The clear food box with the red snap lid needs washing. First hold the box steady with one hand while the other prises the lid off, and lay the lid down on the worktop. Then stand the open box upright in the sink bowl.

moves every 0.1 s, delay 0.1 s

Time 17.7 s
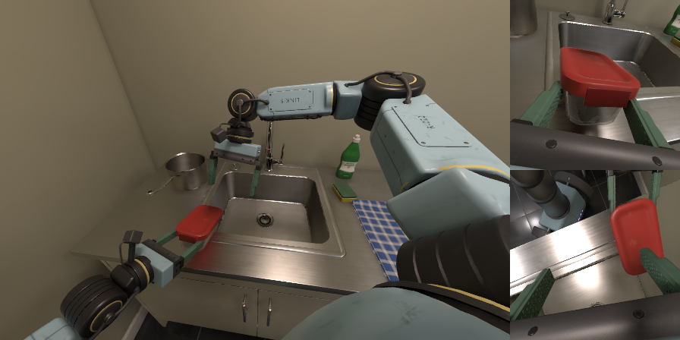C534 R481576339481591463406494534110e564519342 L453608327543534584589500454077e398594213

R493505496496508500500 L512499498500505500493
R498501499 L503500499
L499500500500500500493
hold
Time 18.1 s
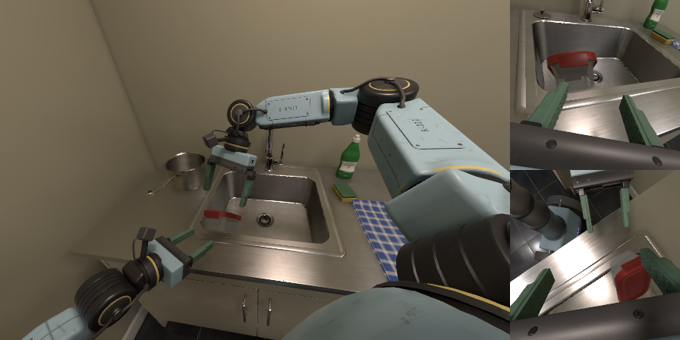C534 R477579336474588459413497548110e564521343 L460607326551534579584500446066e397591217

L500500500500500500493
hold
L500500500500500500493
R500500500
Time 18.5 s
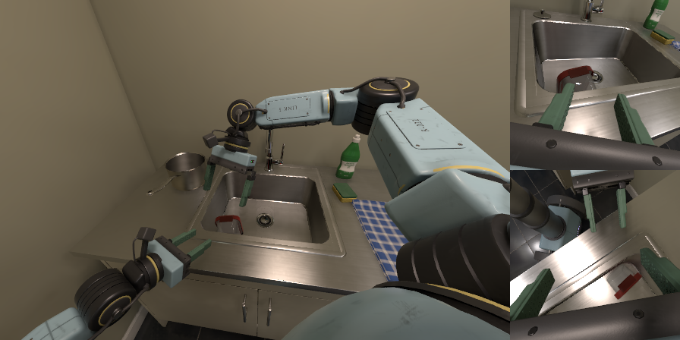C534 R477579336474588459412496548110e564521343 L460607326551534579584500446052e397591217

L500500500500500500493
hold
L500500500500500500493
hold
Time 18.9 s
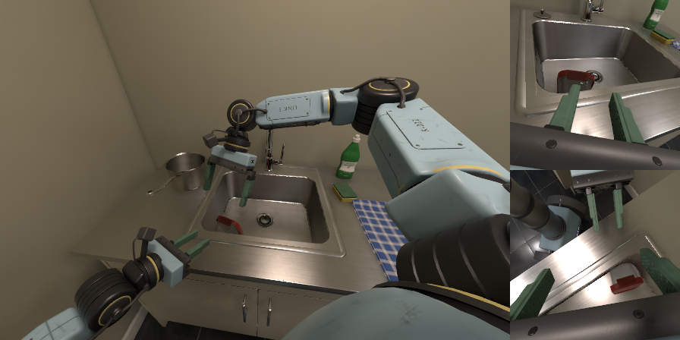C534 R477579336474588459412496548110e564521343 L460607326551534579584500446038e397591217

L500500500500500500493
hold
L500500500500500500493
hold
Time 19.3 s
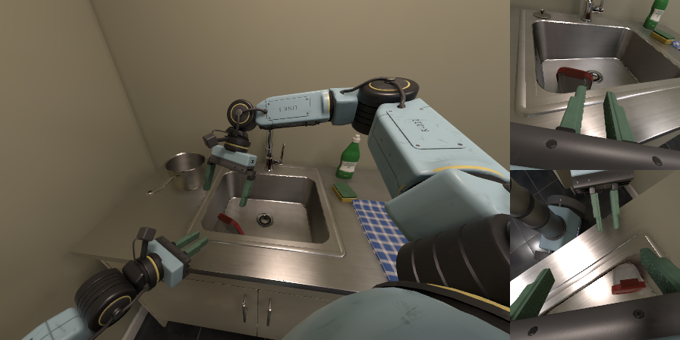C534 R477579336474588459412496548110e564521343 L460607326551534579584500446024e397591217

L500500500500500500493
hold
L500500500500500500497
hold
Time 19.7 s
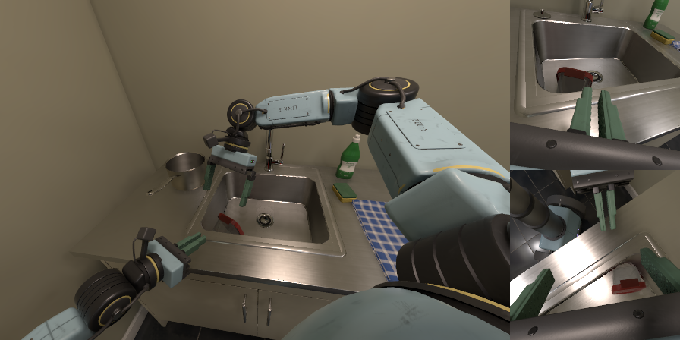C534 R477579336474588459412496548110e564521343 L460607326551534579584500446010e397591217

L500500500500500500540
R500501501499503498500 L501499498501500500540
R500502502499507497500 L503498496501500499540
R500504503498512495500 L505498493502499498540
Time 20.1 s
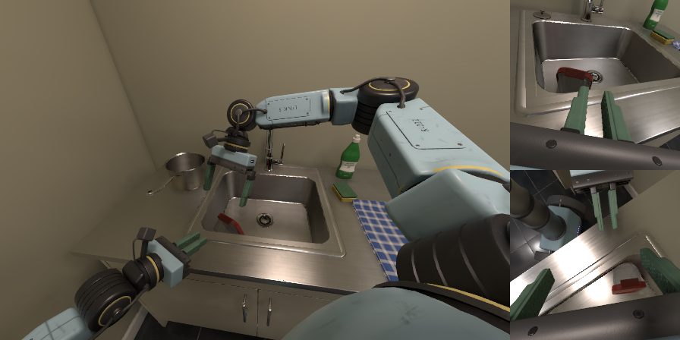C534 R477579337474588459413498549110e564521343 L461606326551534579584500446025e397591217

R501506504497516493500 L507497491503499498540
R501507505496521490500 L508496489503499498540
R501509507495526488500 L509495487504499498540
R501511508494531486500e494494500 L510495484504499497527
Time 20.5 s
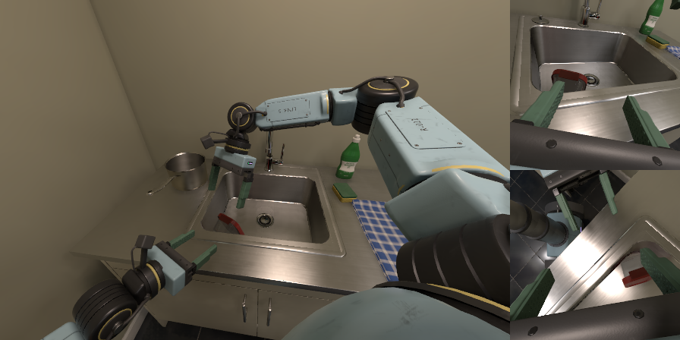C534 R477581338475589462427509568110e563520343 L463605322550530581585500447083e400595212

R501513510493535484500e492493500 L511494483505499497500
R501515511492538483500e491494500 L512494483505499497500
R502518512492541482500e493503502 L512494484505499497500
R501519513493543482500 L511494485505499497500e518515481
